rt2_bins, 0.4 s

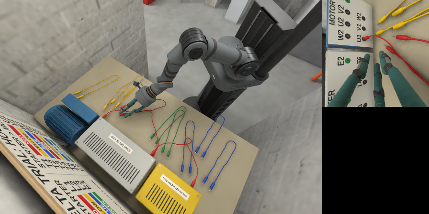R 685 144 74, 81 11 -57, -16 -90 -41, 30. Base. Camera 586 518 831, -13 -43 -90, -97 25 3

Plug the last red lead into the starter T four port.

0 137 121 110 128 128 119 242 128 128 128
